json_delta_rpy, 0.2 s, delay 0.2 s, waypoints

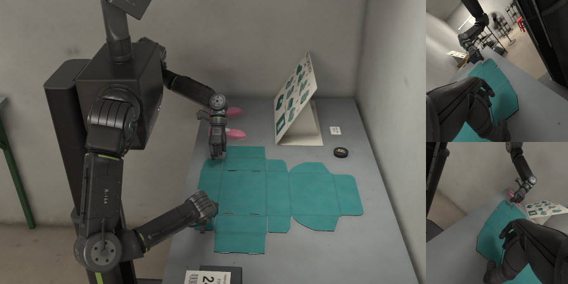R 260 -97 20, 0 12 -99, 0 99 12, 30, tips 13 10 91, 13 68 91, 5 37 62, -8 34 55, -18 33 50. L 260 264 19, 0 -13 -99, 0 99 -13, 29, tips 13 -10 91, 13 -68 91, 5 -37 62, -8 -34 55, -17 -33 50. Base. Camera 435 -1170 990, -10 84 -53, 99 9 -5

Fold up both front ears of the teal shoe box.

{"right": {"position": {"x": -3.4, "y": 8.3, "z": -18.9}, "rotation": {"roll": -0.2, "pitch": -0.5, "yaw": 0.1}, "grip": 0.36, "thumb": {"thumb_x": 0.1, "thumb_y": -0.3, "thumb_z": -0.5}, "index": {"index_x": -0.1, "index_y": -0.7, "index_z": -0.1}, "middle": {"middle_x": -0.2, "middle_y": -0.1, "middle_z": -0.4}, "ring": {"ring_x": 0.0, "ring_y": 0.0, "ring_z": 0.2}, "little": {"little_x": 0.2, "little_y": 0.1, "little_z": 0.5}}, "left": {"position": {"x": -2.6, "y": -1.1, "z": -19.4}, "rotation": {"roll": 0.5, "pitch": 0.3, "yaw": 0.7}, "thumb": {"thumb_x": -0.1, "thumb_y": -0.1, "thumb_z": -0.4}, "index": {"index_x": -0.1, "index_y": 0.2, "index_z": 0.1}, "middle": {"middle_x": -0.2, "middle_y": -0.1, "middle_z": 0.3}, "ring": {"ring_x": 0.3, "ring_y": -0.1, "ring_z": 0.5}, "little": {"little_x": -0.4, "little_y": 0.0, "little_z": 0.4}}, "base": {"forward": 0.6, "left": 0.1, "turn_left": 0.0}}
